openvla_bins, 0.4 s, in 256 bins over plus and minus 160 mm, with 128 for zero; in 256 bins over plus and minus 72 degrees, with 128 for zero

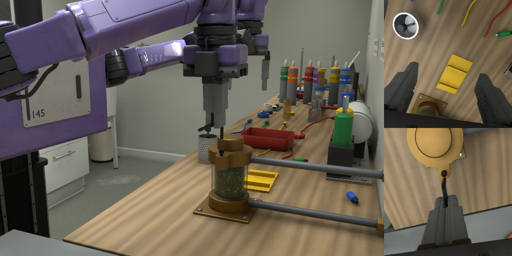R 40 -14 645, 2 97 24, 89 9 -44, 4. L 137 -108 961, -1 97 23, 99 4 -14, 76. Base. Camera 323, 0 -98 -22

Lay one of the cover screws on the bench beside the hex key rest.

93 122 75 128 143 132 1 113 148 76 128 128 128 205 128 128 128
